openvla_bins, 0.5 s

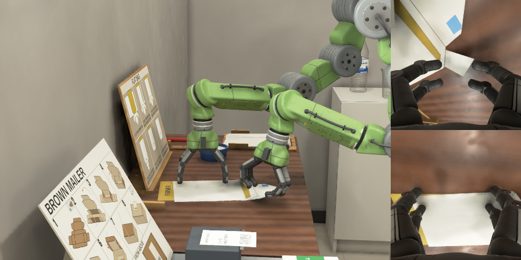R 22 142 1954, 1 97 23, 100 -1 4, 120, tips 19 -68 146, 18 68 146, -18 66 147, -18 -69 147. L 178 172 1790, -26 93 24, 80 35 -48, 46, tips 18 32 131, 18 -30 130, -18 -30 131, -18 30 130. Base. Camera 617, 0 -97 -24

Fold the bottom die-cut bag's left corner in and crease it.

128 128 128 128 128 128 243 128 128 128 128 128 128 128 130 127 128 128 128 113 109 137 121 134 119 81 128 127 127 128 128 128 128 128 128 128 128 128 128 128 128
